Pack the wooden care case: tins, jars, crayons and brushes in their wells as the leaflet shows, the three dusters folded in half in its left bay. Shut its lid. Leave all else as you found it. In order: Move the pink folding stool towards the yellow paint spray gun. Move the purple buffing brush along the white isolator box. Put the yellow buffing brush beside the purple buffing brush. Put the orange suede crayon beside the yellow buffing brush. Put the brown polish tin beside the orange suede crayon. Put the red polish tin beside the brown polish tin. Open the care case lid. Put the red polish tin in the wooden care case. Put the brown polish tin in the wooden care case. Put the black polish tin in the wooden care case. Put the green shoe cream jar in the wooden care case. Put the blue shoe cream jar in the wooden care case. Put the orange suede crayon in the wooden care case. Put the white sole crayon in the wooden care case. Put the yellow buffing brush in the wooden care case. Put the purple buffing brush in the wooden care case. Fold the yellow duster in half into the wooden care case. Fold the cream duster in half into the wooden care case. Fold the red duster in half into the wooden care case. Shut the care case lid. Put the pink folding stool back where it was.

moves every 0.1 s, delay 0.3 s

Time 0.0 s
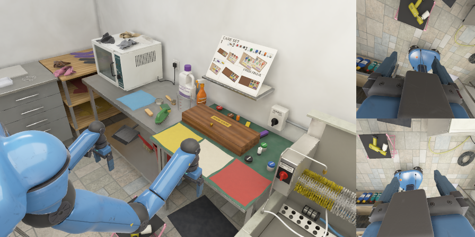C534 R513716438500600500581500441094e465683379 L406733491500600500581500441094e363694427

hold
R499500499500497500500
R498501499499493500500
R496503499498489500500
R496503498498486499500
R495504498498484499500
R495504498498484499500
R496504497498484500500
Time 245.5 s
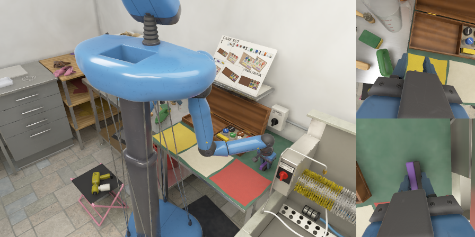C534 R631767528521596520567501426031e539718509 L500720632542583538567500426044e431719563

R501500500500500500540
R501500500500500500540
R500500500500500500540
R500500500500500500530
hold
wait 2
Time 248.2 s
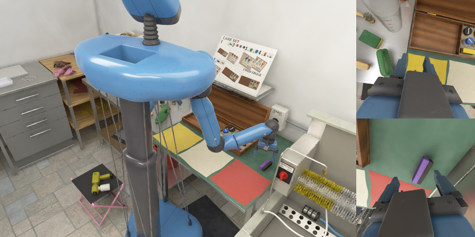C534 R626757530499600494597500477094e551715514 L500720632542583538567500426044e431719563

R500500500490490499500
R500500500490490499500
R500501500489489499500
R500500500489489499500
R500500500490490499500
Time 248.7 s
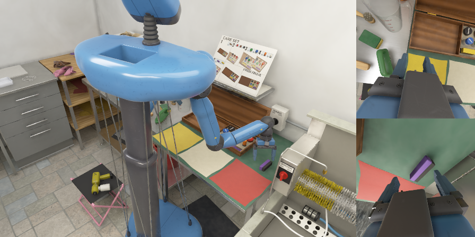C534 R626757530504597476600496498094e550715517 L500720632542583538567500426044e431719563

R500500499490490499500
R500500499490489499500
R500500500490489499500
R500500500490490499500
R501500500490490499500
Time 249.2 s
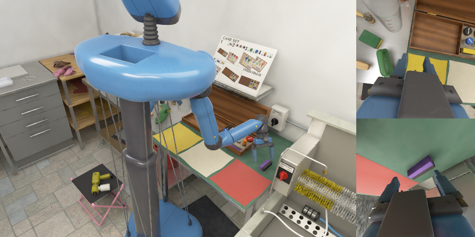C534 R626757530512590458598495519094e548715519 L500720632542583538567500426044e431719563

R501500501490490499500
R501499501490490498500
R501500500490490497500
R501501500490490496500
R501502501490490495500
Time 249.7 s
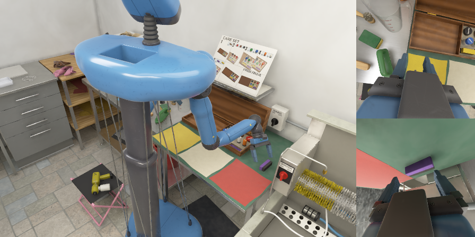C534 R626757530524580445592499538094e544716520 L500720632542583538567500426044e431719563

R501503501491491494500
R501503501491491493500
R502502502491491493500
R502502501491492494500
R501501501492493495500
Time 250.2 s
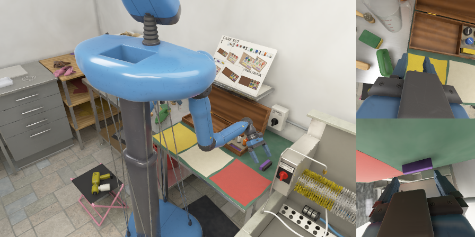C534 R626758530544564437583499556094e537717518 L500720632542583538567500426044e431719563

R501502501494494496500
R501501501495496497500
hold
R500500500500499500500
hold
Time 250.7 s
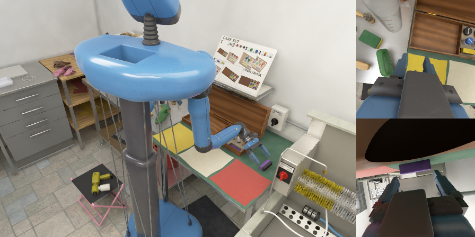C534 R627759531556552436575500566094e534718517 L500720632542583538567500426044e431719563

R500501500500500500500
hold
hold
hold
R501501499
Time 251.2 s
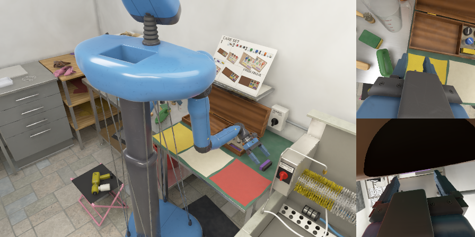C534 R627759531558551436574500567094e534718517 L500720632542583538567500426044e431719563

R502503498
R502504498
R502504498
R502505497500501500500
R502505497
R502505498
R502505498
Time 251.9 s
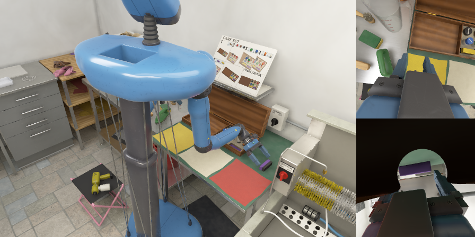C534 R628761530557551436575500567094e534718517 L500720632542583538567500426044e431719563

R503504498
R502504498
R502505498
R502505498
R502504498
